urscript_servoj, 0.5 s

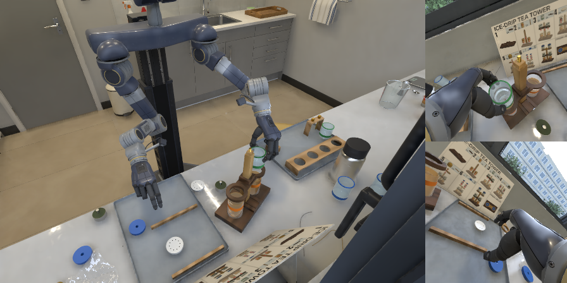R joints -53 21 78 110 5 -57 -29, 542 -277 120, 42 -5 -91, 90 -11 42, 78, tips 15 0 125, 24 93 125, 7 93 125, -9 40 66, -21 39 59. L joints 25 63 -52 80 40 -79 47, 637 103 221, 4 -32 -95, -99 -11 0, 49, tips 15 -13 125, 24 -80 126, 6 -76 125, -10 -43 56, -22 -42 51. Torso joints 588. Base. Camera 1078 -365 800, -65 40 -64, 53 85 -1
servoj([-0.9180, 0.3730, 1.3555, 1.9165, 0.0925, -0.9922, -0.5111]) # right
rq_move(49) # right
set_thumb([0.015, 0.000, 0.125]) # right
set_index([0.024, 0.093, 0.125]) # right
set_middle([0.007, 0.093, 0.125]) # right
set_ring([-0.009, 0.040, 0.066]) # right
set_little([-0.021, 0.039, 0.059]) # right
servoj([0.4391, 1.1052, -0.9038, 1.3989, 0.6955, -1.3707, 0.8126]) # left
rq_move(124) # left
set_thumb([0.015, -0.013, 0.125]) # left
set_index([0.024, -0.080, 0.126]) # left
set_middle([0.006, -0.076, 0.125]) # left
set_ring([-0.010, -0.043, 0.056]) # left
set_little([-0.022, -0.042, 0.051]) # left
set_torso([0.588])
set_base([0.000, 0.000, 0.0000])

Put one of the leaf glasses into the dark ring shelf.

servoj([-0.9168, 0.3739, 1.3549, 1.9181, 0.0924, -0.9944, -0.5116]) # right
rq_move(48) # right
servoj([0.4544, 1.0508, -0.9492, 1.3924, 0.6612, -1.3082, 0.8112]) # left
rq_move(163) # left
set_thumb([0.016, -0.035, 0.121]) # left
set_index([0.023, -0.067, 0.124]) # left
set_middle([0.007, -0.068, 0.124]) # left
set_ring([-0.010, -0.043, 0.055]) # left
set_little([-0.021, -0.042, 0.051]) # left
set_base([0.000, 0.000, -0.0004])
